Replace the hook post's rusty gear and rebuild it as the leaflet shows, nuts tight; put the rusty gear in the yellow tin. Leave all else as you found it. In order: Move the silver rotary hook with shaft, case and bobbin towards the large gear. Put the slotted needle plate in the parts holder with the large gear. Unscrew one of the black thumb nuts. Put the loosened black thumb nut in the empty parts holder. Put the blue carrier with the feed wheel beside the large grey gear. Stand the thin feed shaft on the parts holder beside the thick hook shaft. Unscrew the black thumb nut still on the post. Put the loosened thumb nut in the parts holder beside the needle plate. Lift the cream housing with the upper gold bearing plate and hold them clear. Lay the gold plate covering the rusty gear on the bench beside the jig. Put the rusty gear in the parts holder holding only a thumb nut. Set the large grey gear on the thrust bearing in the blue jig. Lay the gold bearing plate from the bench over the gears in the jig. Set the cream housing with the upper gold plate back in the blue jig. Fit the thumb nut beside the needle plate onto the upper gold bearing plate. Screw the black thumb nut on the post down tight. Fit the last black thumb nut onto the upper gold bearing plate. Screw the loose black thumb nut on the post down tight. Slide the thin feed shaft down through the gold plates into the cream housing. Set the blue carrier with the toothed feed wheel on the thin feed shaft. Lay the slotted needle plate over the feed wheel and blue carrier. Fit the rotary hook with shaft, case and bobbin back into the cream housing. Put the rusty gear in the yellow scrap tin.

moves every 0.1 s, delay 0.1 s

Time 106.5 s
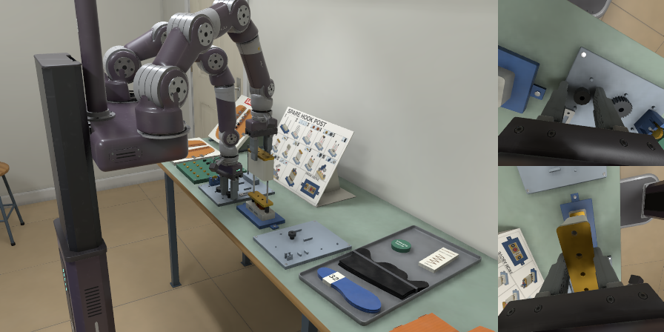C522 R510629611500600500413500451039e486515578 L481679641499600500431499572042e468554635

R500477497 L499498499
R507480491 L499490499
R515483481 L500480499500498499500
R525489467 L504469497500489499500
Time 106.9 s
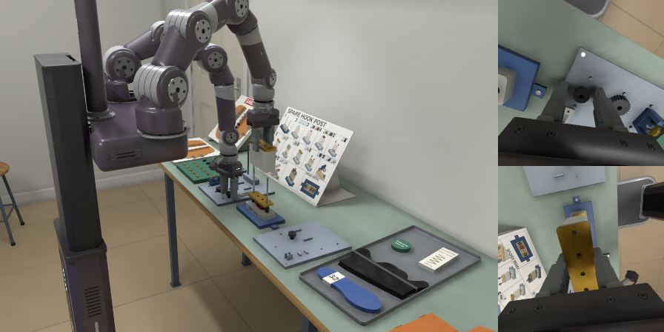C522 R513621608500600500413500451039e486509574 L481675641499600500430499571042e468550635

R532494458 L506463494500477500506
R535498453 L509464492500467501500
R536498453 L511471491500461500504
R536498453 L511474491500458500500
